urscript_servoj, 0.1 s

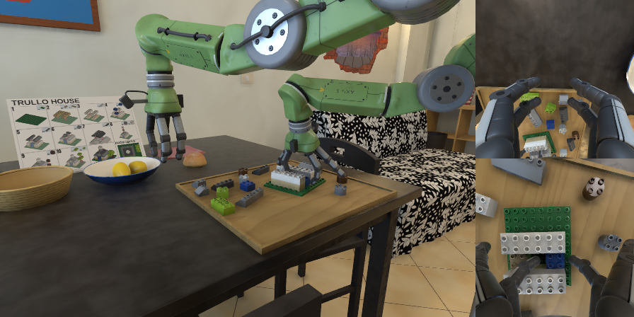R joints -36 -18 45 69 119 126 -26, 393 -56 45, 7 -28 -96, -96 -27 0, 126, tips 18 -99 131, 18 104 128, -18 32 147, -18 -33 146. L joints 19 -17 77 42 135 127 -63, 481 332 151, 0 0 -100, 100 1 0, 45, tips 18 30 147, 18 -30 147, -18 -31 146, -18 30 147. Torso joints 741. Base. Camera -137 541 303, 80 -54 -26, -56 -83 -1
servoj([-0.6270, -0.3213, 0.7848, 1.1994, 2.0832, 2.2007, -0.4591]) # right
rq_move(0) # right
set_thumb([0.018, -0.099, 0.131]) # right
set_index([0.018, 0.104, 0.128]) # right
set_middle([-0.018, 0.032, 0.147]) # right
set_ring([-0.018, -0.033, 0.146]) # right
servoj([0.3248, -0.2976, 1.3501, 0.7289, 2.3533, 2.2249, -1.1056]) # left
rq_move(164) # left
set_thumb([0.018, 0.030, 0.147]) # left
set_index([0.018, -0.030, 0.147]) # left
set_middle([-0.018, -0.031, 0.146]) # left
set_ring([-0.018, 0.030, 0.147]) # left
set_torso([0.741])
set_base([0.000, 0.000, 0.0000])

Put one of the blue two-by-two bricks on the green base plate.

servoj([-0.6281, -0.3311, 0.8056, 1.2039, 2.0668, 2.2251, -0.4786]) # right
set_thumb([0.018, -0.098, 0.131]) # right
set_index([0.018, 0.103, 0.128]) # right
set_ring([-0.018, -0.032, 0.146]) # right
set_thumb([0.018, 0.030, 0.146]) # left
set_index([0.018, -0.030, 0.146]) # left
set_middle([-0.018, -0.031, 0.147]) # left
set_ring([-0.018, 0.030, 0.146]) # left
set_base([0.000, 0.000, 0.0002])
